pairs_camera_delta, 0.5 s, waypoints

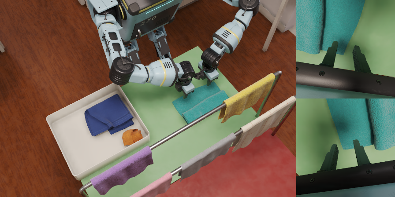R 178 -27 1735, 2 49 87, 51 75 -43, 35. L 305 -95 1770, 5 48 88, -51 -74 44, 34. Base. Camera 2372, -4 -49 -87

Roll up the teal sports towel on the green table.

R: position x=+3 y=+31 z=+55 rotation rx=-0.4 ry=-0.2 rz=-0.5 grip=-7 | L: position x=+9 y=+30 z=+52 rotation rx=-0.7 ry=+0.2 rz=-0.2 grip=-6 | base forward=+0 left=+0 turn_left=+0.0
